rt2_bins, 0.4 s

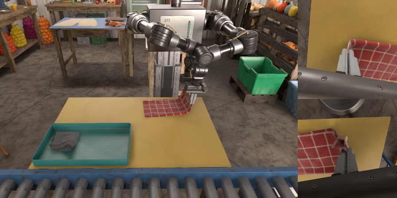R 359 53 902, 0 -3 -100, -13 99 -3, 3. L 468 54 902, 0 -8 -100, 2 -100 8, 2. Base. Camera 1445 -283 1572, -83 7 -55, 8 100 1

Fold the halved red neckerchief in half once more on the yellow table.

0 131 67 164 131 128 103 250 133 67 163 100 128 130 252 128 128 128
